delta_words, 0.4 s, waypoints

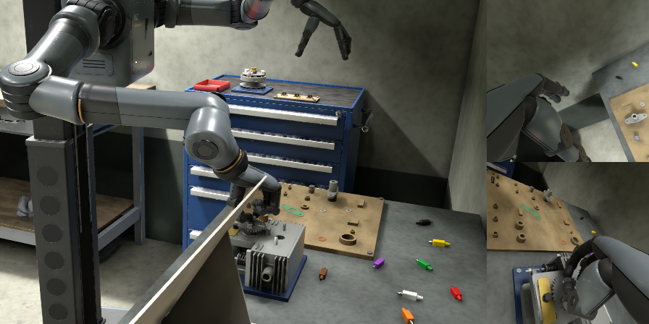R 40 432 935, 4 100 5, 86 -5 50, 0, tips 17 35 108, 25 57 109, 6 44 75, -13 40 66. L 212 160 1391, 0 100 0, -100 0 9, 96, tips 17 13 122, 29 -106 123, 6 -107 125, -18 -107 121. Base. Camera 522, 1 32 95, 100 -4 0

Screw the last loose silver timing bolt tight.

R left 1 down 1 cw 14t501507497i499493496m500500495r500500495 L left 1 B500500500
